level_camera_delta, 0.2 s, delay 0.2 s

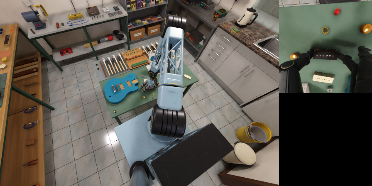R 132 1089 688, -2 100 0, -95 -2 -31, 77, tips 0 -53 176, 30 107 170, 0 48 178, -30 107 170. Camera 1117, 0 87 49, 100 0 0

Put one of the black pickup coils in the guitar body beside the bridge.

R472459500500514500486t500506500i500494503m500491499r500491505
